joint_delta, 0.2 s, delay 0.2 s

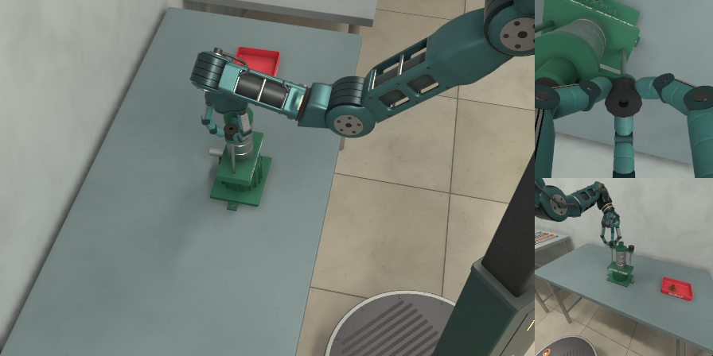R joints -42 35 69 -41 -107 -93, 480 271 250, 0 0 -100, -55 84 0, 25, tips 0 -21 151, 17 10 151, -18 11 151. Torso joints 833. Base. Camera -369 773 1363, 50 -35 -79, -57 -82 0

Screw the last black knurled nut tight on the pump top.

R505531444508444608505t500497500i502502500m498502500
